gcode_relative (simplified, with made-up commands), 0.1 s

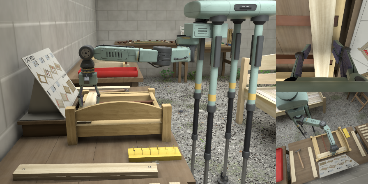R 791 325 98, 0 0 -100, 100 0 0, 68. Base. Camera 647 1587 489, -7 -96 -26, -100 8 -1

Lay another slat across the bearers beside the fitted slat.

G91 G1 X0.0 Y0.0 Z7.8
